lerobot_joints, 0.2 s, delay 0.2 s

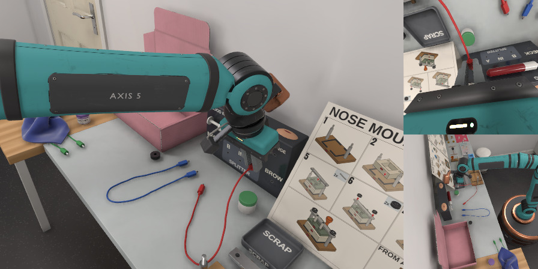R joints -1 6 94 7 61 -20, 792 31 143, 32 11 -94, -31 95 0, 12. Camera 470 -371 554, 36 75 -56, 91 -42 3
{"j1.pos": -0.6, "j2.pos": 6.1, "j3.pos": 93.8, "j4.pos": 6.9, "j5.pos": 60.9, "j6.pos": -19.9, "grip.pos": 11}

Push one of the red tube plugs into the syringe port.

{"j1.pos": -1.7, "j2.pos": 10.1, "j3.pos": 89.8, "j4.pos": 6.3, "j5.pos": 60.8, "j6.pos": -18.0, "grip.pos": 0}
